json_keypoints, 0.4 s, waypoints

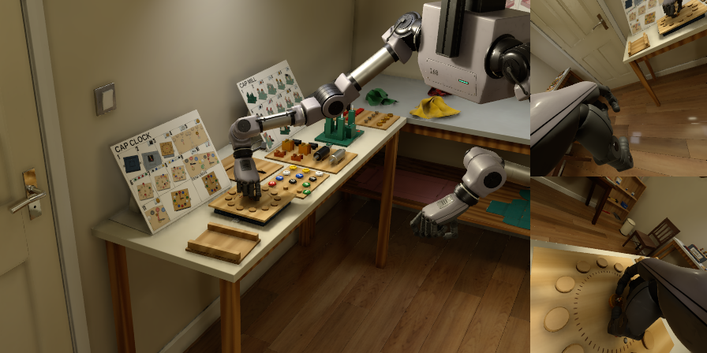R 576 -342 37, 1 0 -100, 26 96 0, 10, tips 16 28 108, 22 63 110, 5 43 74, -11 40 66, -27 38 59. L 421 330 174, 0 0 -100, -87 50 0, 28, tips 16 -17 109, 24 -76 110, 5 -43 74, -11 -40 65, -27 -38 59. Base. Camera 1546 1363 1037, -47 -78 -42, -86 51 0
{"right": {"points": [574.9, -341.9, 157.3, 572.2, -357.0, 37.3, 580.2, -327.7, 37.3], "thumb": [15.7, 27.8, 108.3], "index": [22.3, 62.8, 109.8], "middle": [5.0, 43.5, 73.8], "ring": [-11.3, 40.2, 65.8], "little": [-27.0, 37.5, 59.3]}, "left": {"points": [420.5, 329.7, 293.7, 400.2, 341.9, 173.7, 441.7, 318.0, 173.8], "thumb": [15.8, -16.7, 108.5], "index": [23.6, -76.0, 109.9], "middle": [5.0, -43.1, 73.9], "ring": [-11.3, -40.3, 65.5], "little": [-27.0, -37.5, 59.2]}, "base": [0.0, 0.0, 0.000]}

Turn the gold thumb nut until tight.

{"right": {"points": [574.1, -341.2, 157.3, 571.2, -353.7, 37.3, 577.5, -328.8, 37.3], "thumb": [16.4, 31.6, 107.6], "index": [22.3, 58.8, 108.2], "middle": [5.0, 43.5, 69.7], "ring": [-11.4, 40.3, 61.7], "little": [-27.0, 37.5, 56.2]}, "left": {"points": [419.6, 330.0, 293.4, 399.2, 342.2, 173.4, 440.4, 318.3, 173.4], "thumb": [15.9, -17.5, 108.4], "index": [24.1, -76.0, 109.9], "middle": [5.0, -43.1, 74.0], "ring": [-11.5, -40.3, 65.6], "little": [-27.3, -37.7, 59.1]}, "base": [-0.1, 0.0, 0.000]}
